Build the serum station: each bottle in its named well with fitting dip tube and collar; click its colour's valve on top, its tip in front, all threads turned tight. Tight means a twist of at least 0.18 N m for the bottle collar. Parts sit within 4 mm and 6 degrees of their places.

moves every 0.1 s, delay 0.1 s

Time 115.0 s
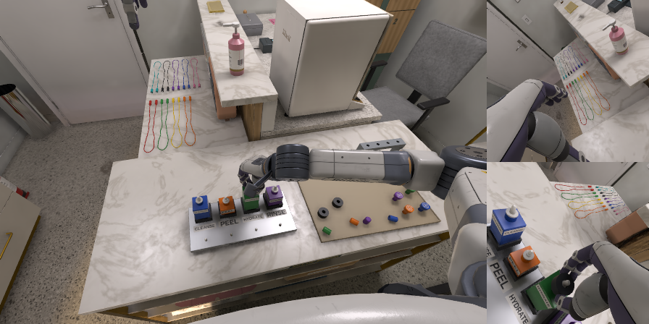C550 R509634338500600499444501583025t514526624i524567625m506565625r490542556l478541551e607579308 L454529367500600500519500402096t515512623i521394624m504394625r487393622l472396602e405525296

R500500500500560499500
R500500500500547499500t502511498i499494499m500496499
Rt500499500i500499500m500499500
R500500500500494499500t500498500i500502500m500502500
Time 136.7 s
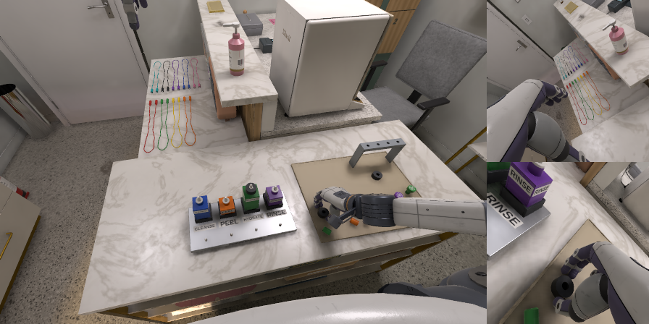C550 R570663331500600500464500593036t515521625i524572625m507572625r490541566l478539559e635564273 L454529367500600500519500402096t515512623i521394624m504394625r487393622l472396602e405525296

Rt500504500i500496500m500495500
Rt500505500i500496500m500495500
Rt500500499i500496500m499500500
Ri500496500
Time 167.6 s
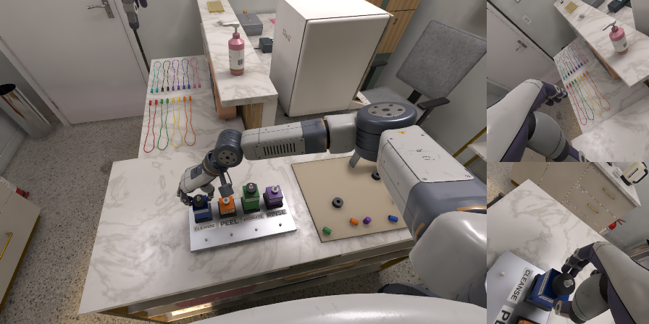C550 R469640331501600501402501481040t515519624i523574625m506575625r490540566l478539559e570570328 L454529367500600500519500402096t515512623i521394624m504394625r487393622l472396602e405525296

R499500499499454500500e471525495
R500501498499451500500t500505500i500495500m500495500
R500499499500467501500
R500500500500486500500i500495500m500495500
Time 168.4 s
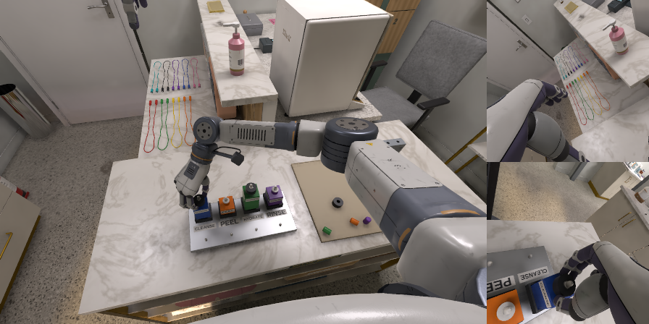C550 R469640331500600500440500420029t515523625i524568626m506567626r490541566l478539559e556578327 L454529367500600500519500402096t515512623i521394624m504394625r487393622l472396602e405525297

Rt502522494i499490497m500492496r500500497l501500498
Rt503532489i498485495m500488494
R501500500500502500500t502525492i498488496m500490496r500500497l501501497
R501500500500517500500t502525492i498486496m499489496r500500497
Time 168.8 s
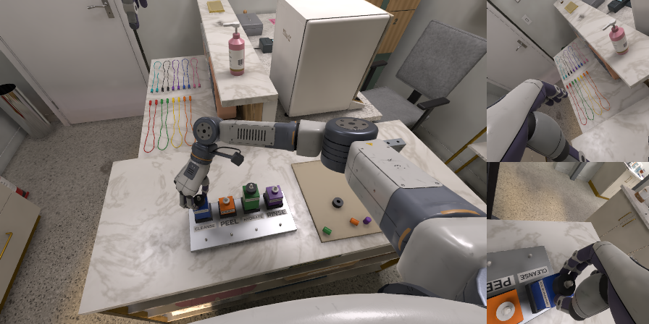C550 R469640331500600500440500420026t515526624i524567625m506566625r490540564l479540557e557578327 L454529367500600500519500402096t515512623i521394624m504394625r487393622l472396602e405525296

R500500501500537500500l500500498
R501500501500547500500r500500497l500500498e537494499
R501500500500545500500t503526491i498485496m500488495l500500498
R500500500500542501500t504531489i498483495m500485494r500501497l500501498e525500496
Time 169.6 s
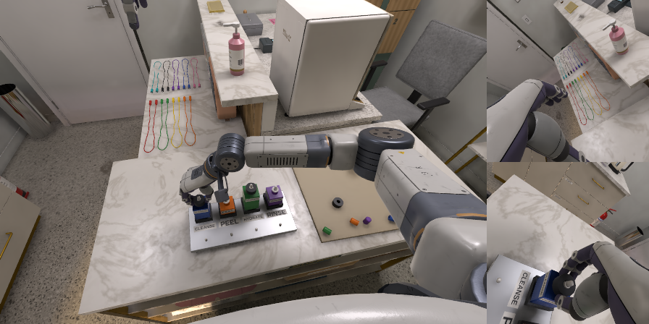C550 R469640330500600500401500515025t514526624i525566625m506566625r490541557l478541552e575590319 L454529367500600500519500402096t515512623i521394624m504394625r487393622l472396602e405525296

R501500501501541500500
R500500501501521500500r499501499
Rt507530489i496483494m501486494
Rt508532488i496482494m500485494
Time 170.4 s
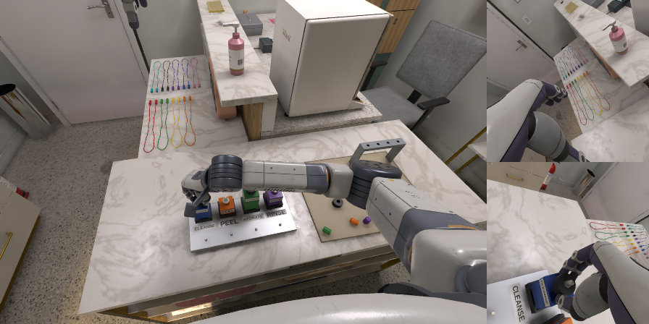C550 R469640331500600501418499557025t514527624i525567625m506566625r490543556l478542551e573597315 L454529367500600500519500402096t515512623i521394624m504394625r487393622l472396602e405525296

R500500500500529500500
R500500500500536500500
R501500500500534500500
R501501500500522500500t512534487m499483493
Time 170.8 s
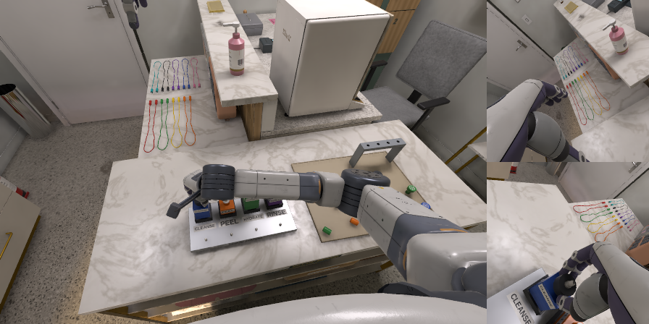C550 R469640331500600500441500581024t511526623i525565625m506567625r490543556l478542551e567603312 L454529367500600500519500402096t515512623i521394624m504394625r487393622l472396602e405525296

hold
Rt517534486i496484494m499482492
R502500501
R501500501500500499500t513525492i497488496m500487495
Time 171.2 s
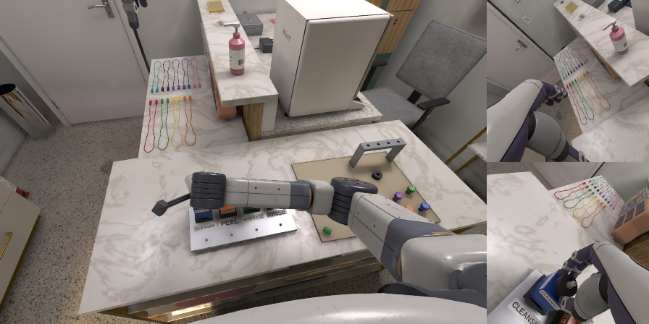C550 R469640331499600500457499590024t508527623i525564625m506567625r490543556l478542551e563606310 L454529367500600500519500402096t515512623i521394624m504394625r487393622l472396602e405525297

R500501501500496499500t503508499i500496499m500496499
R500501501500494499500t499499500i501501500m500501500
R501500500500496500500t499497500i500503500m499503500
Rt500495499i500506500m500505500r500500501
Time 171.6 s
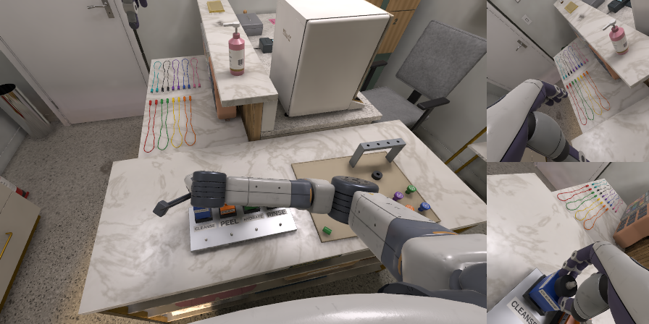C550 R469640331500600501453500588026t508525624i525565625m506568625r490543556l478542551e564605311 L454529367500600500519500402096t515512623i521394624m504394625r487393622l472396602e405525297

Rt504489500i500513500m500512500r500497503l500500503
R499497500500499500500t506492500i499511500m500507500r500498506l501498505
R499484500t506496501i499506500m500504500r500499504l501497504
R501471501500501500500r500500503l501498504
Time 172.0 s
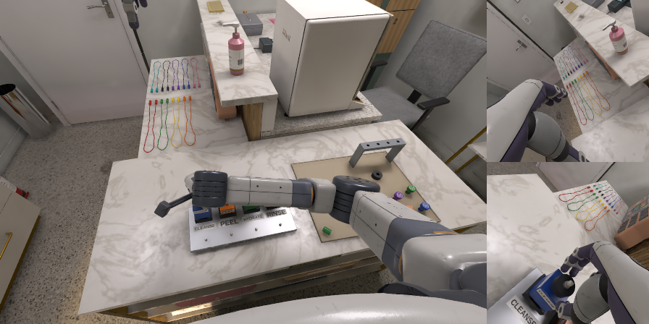C550 R469639331500600500452500588046t511516623i525576625m506578625r490540559l478541554e564605311 L454529367500600500519500402096t515512623i521394624m504394625r487393622l472396602e405525296

R508463502500505500500t502501501r500500502l500500503e498487510
R518466504500509500500e504488509
R533480508500512500500r500500502l500500502e520492503
R546496511499512500500r500500502
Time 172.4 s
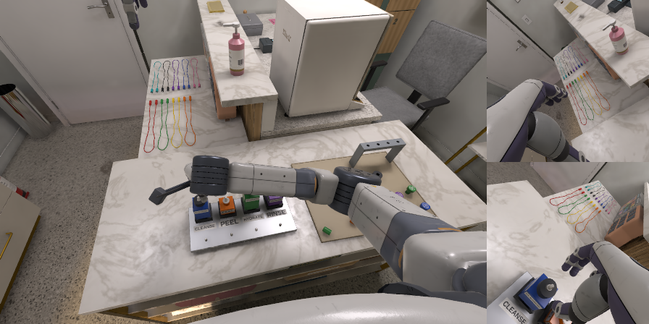C550 R473626332500600501457499590047t514516624i524577625m506578625r490540563l478540558e564601314 L454529367500600500519500402096t515512623i521394624m504394625r487393622l472396602e405525296

R553505513499511500500r500500502
R553507513500510499500r500500502
R553507513500510499500
R551507513500510500500e545492485
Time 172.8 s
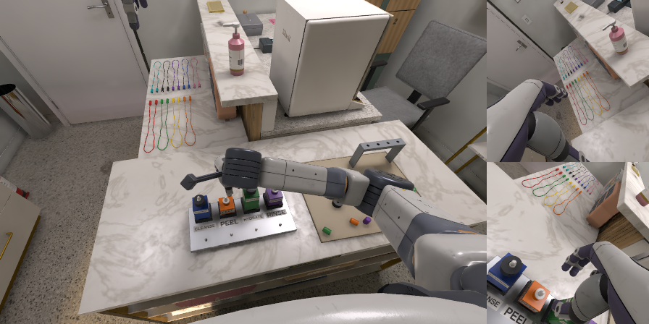C550 R495627337500600500474500597046t514516625i524577625m506578625r490540565l478539559e585600308 L454529367500600500519500402096t515512623i521394624m504394625r487393622l472396602e405525296

R551507514500511500500e545489484
R552507514500511500500e543487482
R552507513500510500500e541486479
R552507512500510500500e539484478
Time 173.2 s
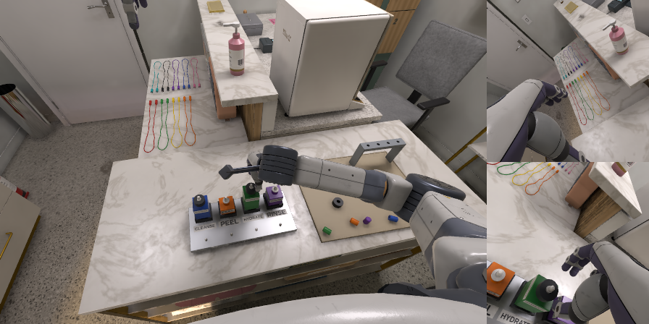C550 R517630342500600500489500599046t514516625i524577625m506578625r490540566l478539559e603595301 L454529367500600500519500402096t515512623i521394624m504394625r487393622l472396602e405525296

R553507513500510499500e537482478
R553507513500511499500e535480478
R552507513500511500500e532477479
R552507513500511500500e530477478
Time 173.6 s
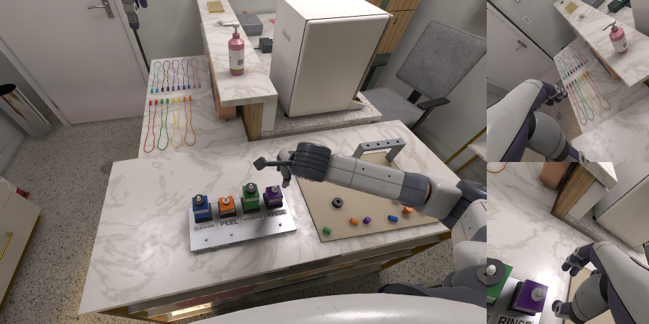C550 R536632347500600500502500600046t514516625i524577625m506578625r490540566l478539559e614589294 L454529367500600500519500402096t515512623i521394624m504394625r487393622l472396602e405525296

R552506514500510500500
R552507513500510500500
R552506513500510500500
R552507513500511500500
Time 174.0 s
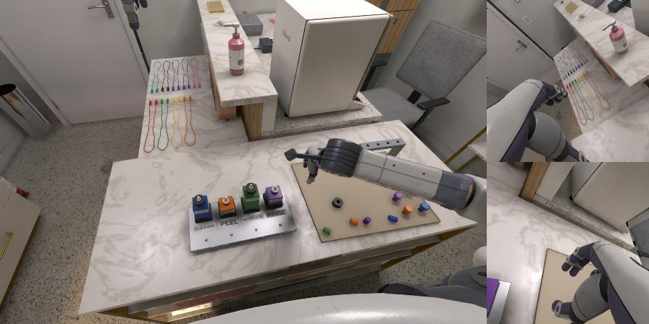C550 R557635352500600500517500599046t514516625i524577625m506578625r490540566l478539559e625579285 L454529367500600500519500402096t515512623i521394624m504394625r487393622l472396602e405525296

R552506514500511499500
R552507513500510499500
R552506513501510500500
R552507512501511500500
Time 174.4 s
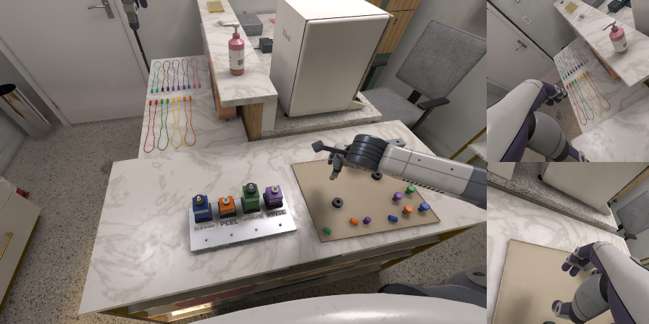C550 R579638357500600500531500595046t514516625i524577625m506578625r490540566l478539559e632571278 L454529367500600500519500402096t515512623i521394624m504394625r487393622l472396602e405525296

R553507513500511500500
R553507513500510500500
R553506514500510500500
R552506513500511500500
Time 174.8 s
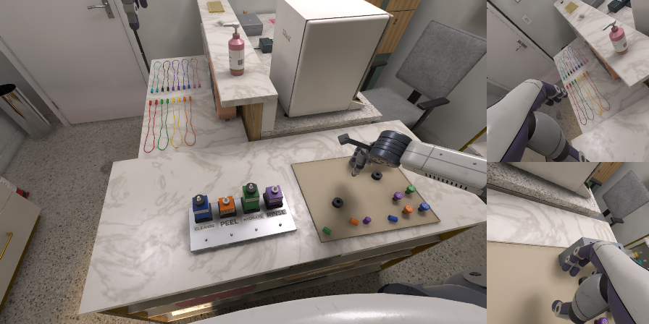C550 R601641362500600500545500589046t514516625i524577625m506578625r490540566l478539559e634565275 L454529367500600500519500402096t515512623i521394624m504394625r487393622l472396602e405525296

R551507513500511499500
R550510512500510499500
R543521511500508500500e496509506
R532530508501506500500e494514508
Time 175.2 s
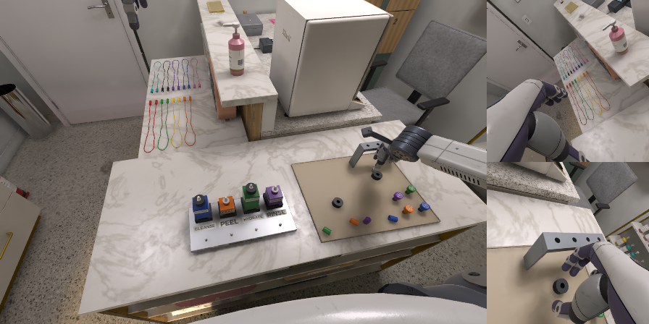C550 R622644368500600500558500581046t514516625i524577625m506578625r490540566l478539559e635565274 L454529367500600500519500402096t515512623i521394624m504394625r487393622l472396602e405525296

R517532504
R506527501500502499500
R500515500
hold
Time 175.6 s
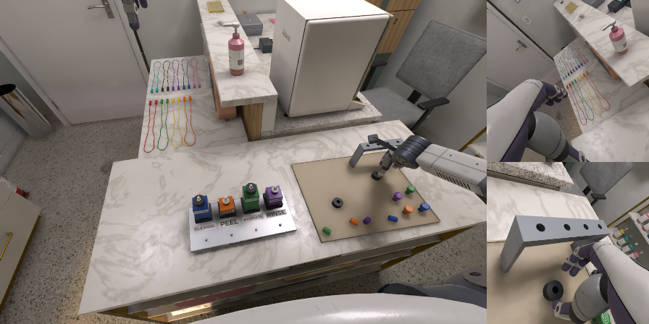C550 R631656369500600500563500578046t514516625i524577625m506578625r490540566l478539559e632571277 L454530367500600500519500402096t515512623i521394624m504394625r487393622l472396602e405525296

R500500500
hold
R500502500
R500507500500499500500
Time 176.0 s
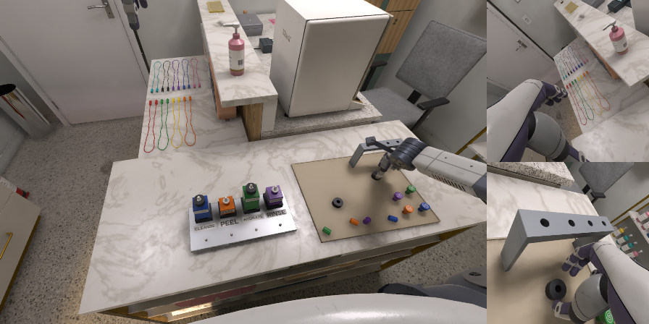C550 R631657370500600500563500578046t514516625i524577625m506578625r490540566l478539559e632572277 L454530367500600500519500402096t515512623i521394624m504394625r487393622l472396602e405525296

R500513500t501505500i500496500m500495500
R500516500
R500515500t500505500i500496500m500495500
R500509500t500504500i500496500m500495500
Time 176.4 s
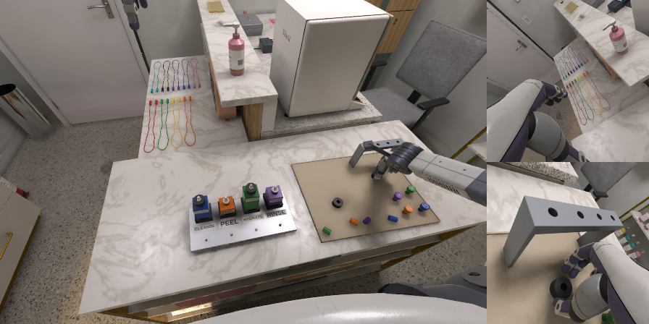C550 R631663370500600500562500578038t515521625i524574625m506573625r490540566l478539559e630575278 L454530367500600500519500402096t515512623i521394624m504394625r487393622l472396602e405525296

Rt500504500i500496501m500495500
Rt500505500i500496501m500495500
Rt500505500i500495500m501495500
Rt500506500i500493500m501495500
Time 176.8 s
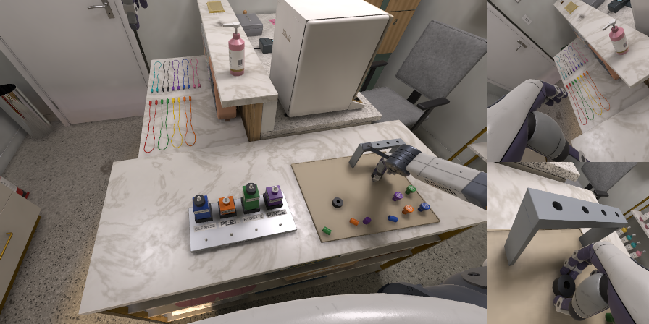C550 R631664370500600500562500578030t515523625i524569626m506568626r490540566l478539559e630576278 L454530367500600500519500402096t515512623i521394624m504394625r487393622l472396602e405525297

Rt500501500i500493500m500500499
Rt500504499i499499499m500498499
Rt501511497i499497498m499495498r500500499
R499497500t501518496i498495498m500492498r500500497l501500497
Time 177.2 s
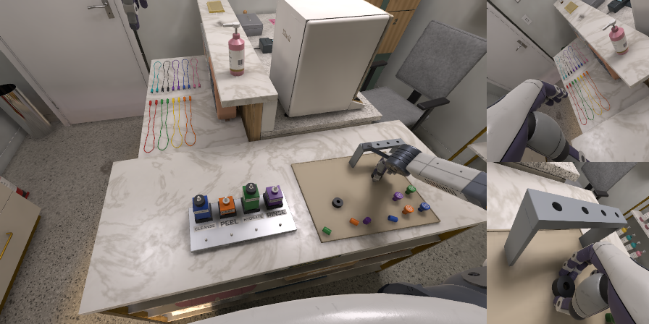C550 R631664370500600500562500578028t515523625i524566626m506567625r490540566l478539559e630576278 L454530367500600500519500402096t515512623i521394624m504394625r487393622l472396602e405525296

R496484499501498500500t501516496m500494498
R490472497501495500500i499493499m500493498r500500497
R477470493500489500500i499492498r500500497l501501498
R465476490500483500500l501501498
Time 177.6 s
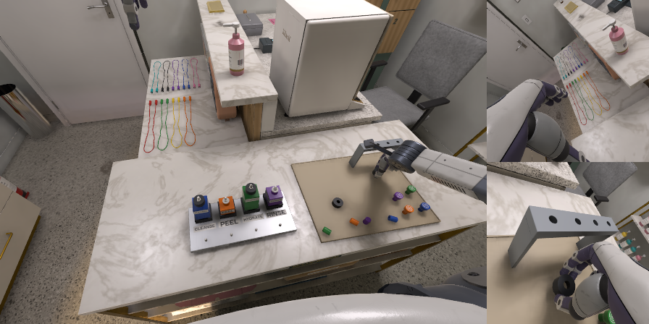C550 R626655368500600501556499583026t515526624i524567626m506567626r490540562l479540556e633570276 L454530367500600500519500402096t515512623i521394624m504394625r487393622l472396602e405525296

R458481488500480500500m500492497r500500497l500500498
R458485488499479500500t501516496i499492498r500501497l500500498
R458486488499479501500t501518496i499491498m500491497l500500498
R459486489500480501500t501518495i499491497r500501498l500501498
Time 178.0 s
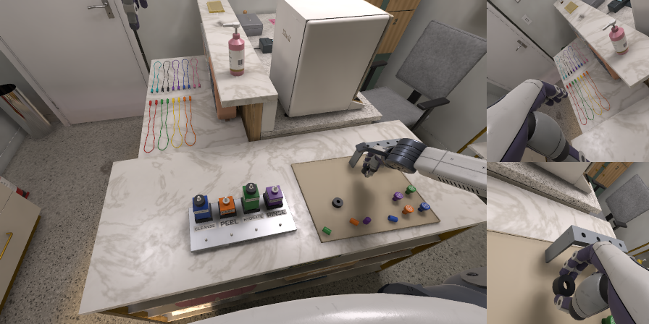C550 R611649364501600500533499594026t515525624i524566626m506567625r490540559l479540553e635564273 L454530367500600500519500402096t515512623i521394624m504394625r487393622l472396602e405525296

R459486488500480500500r500501498l500501498
R459486488500480500500
R459486488500480500500
R459486489500480501500t502518495m499490497r500501499l500501499
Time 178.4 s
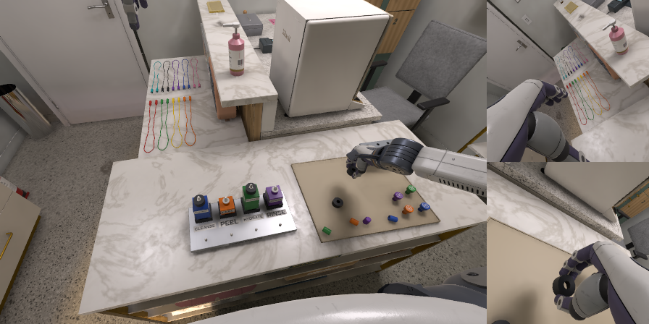C550 R592642359501600501502499600026t514525624i524566625m507567625r490542557l478541551e636561272 L454530367500600500519500402096t515512623i521394624m504394625r487393622l472396602e405525297

R458485489500479501500
R458485489500479500500
R458486488500480500500
R459486488499480500500
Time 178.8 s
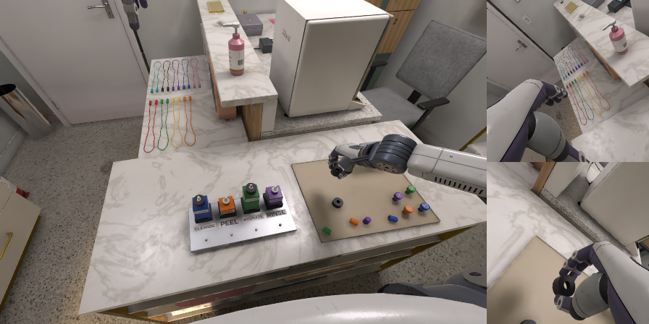C550 R577637355501600501476499597026t515525624i524566625m506566626r490542556l478542551e636561272 L454530367500600500519500402096t515512623i521394624m504394625r487393622l472396602e405525296

R459485489499480500500
R459485489500480500500
R459486488500480501500
R459486488500480501500e491511515
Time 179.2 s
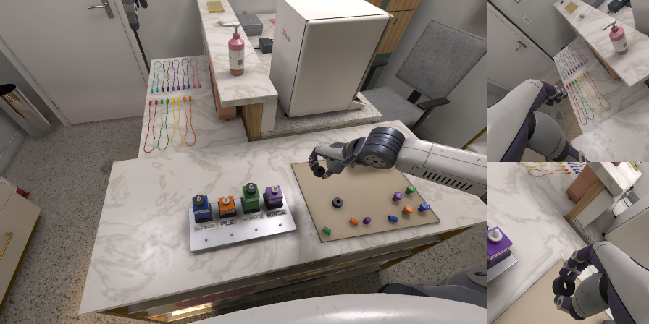C550 R558630350500600501447499585026t515525624i524566625m506566626r490542556l478542551e634565277 L454530367500600500519500402096t515512623i521394624m504394625r487393622l472396602e405525296

R458486488500480500500e490511518
R459486489500480500500
R458486489499479500500
R459489489499480500500
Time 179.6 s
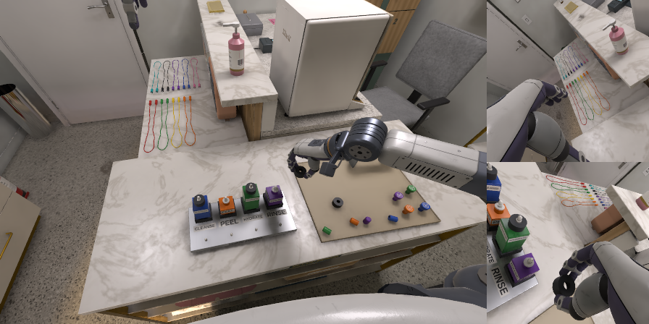C550 R541624345500600501425500566026t515525624i524566625m506566626r490542556l478542551e629571285 L454529367500600500519500402096t515512623i521394624m504394625r487393622l472396602e405525296

R462501489500481500500
R468514491500484500500
R481524495500491501500
R493525498
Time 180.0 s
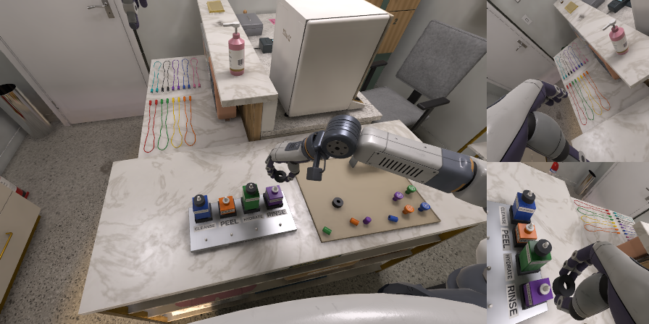C550 R528626342500600501412500548026t515525624i524566625m506566626r490542556l478542551e623577291 L454529367500600500519500402096t515512623i521394624m504394625r487393622l472396602e405525296

R500516499500500500500
hold
hold
hold
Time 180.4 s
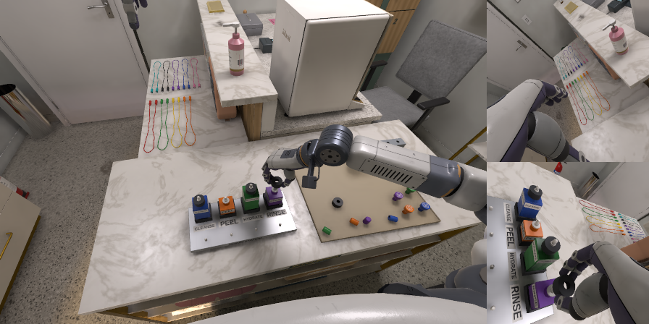C550 R528632341500600501412500548026t515525624i524566625m506566626r490542556l478542551e621580291 L454529367500600500519500402096t515512623i521394624m504394625r487393622l472396602e405525296

R500505501
R500510502
R501512501
R500511501
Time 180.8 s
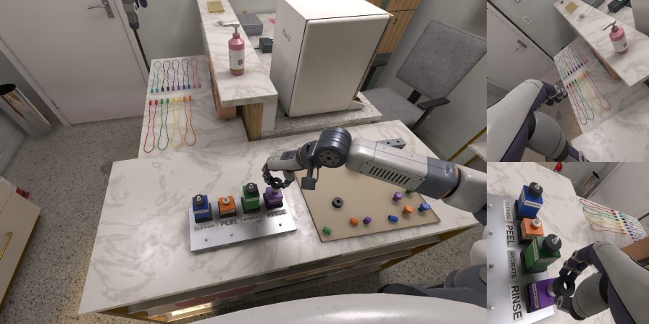C550 R528635342500600501412500548026t515525624i524566625m506566626r490542556l478542551e621581291 L454529367500600500519500402096t515512623i521394624m504394625r487393622l472396602e405525296

R500512500
R500513500
R500511500
R500508500
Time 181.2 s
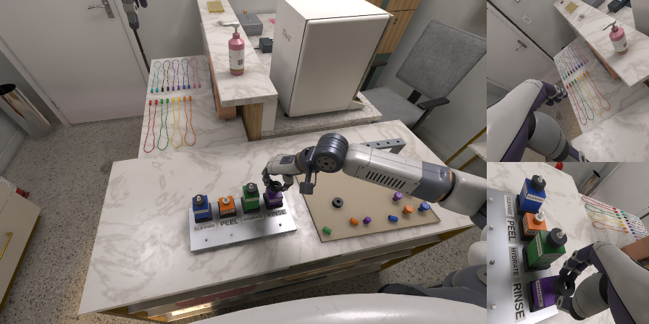C550 R528639342500600501412500548026t515525624i524566625m506566626r490542556l478542551e621582291 L454529367500600500519500402096t515512623i521394624m504394625r487393622l472396602e405525296

R500507500
R500506499
R500504499
hold
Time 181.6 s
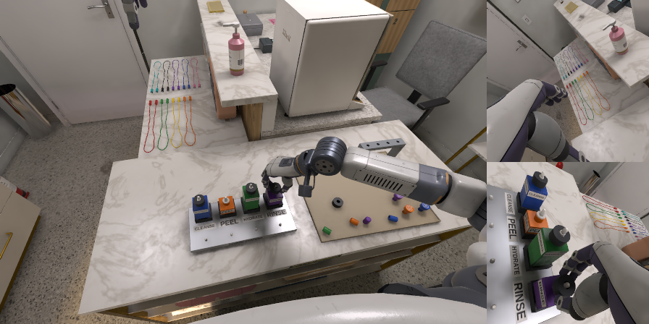C550 R528641342500600501412499548025t515525624i524566625m506566625r490542556l478542551e620584291 L454529367500600500519500402096t515512623i521394624m504394625r487393622l472396602e405525297

hold
R500501500499504500500t502521494i498491498m500490496r499501500
R500500500499510500500t502523494i498490498
R500500500499525500500t502523493i498490497e495523487
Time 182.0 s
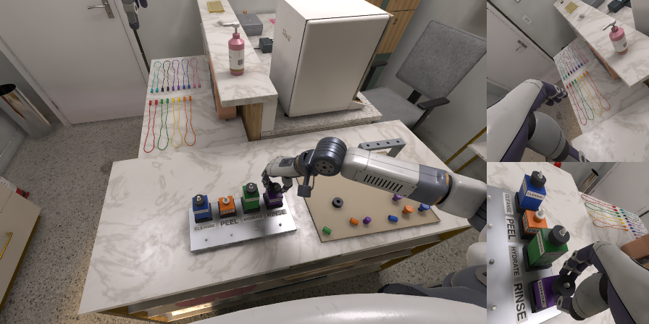C550 R528641342500600501415500553025t515525624i524566625m506566625r490543556l478542551e620584290 L454529367500600500519500402096t515512623i521394624m504394625r487393622l472396602e405525296

R500500500499541500500i498489497e487539481
R500501500500551500500
R500501500500555500500m500489495
R500500500500556500500
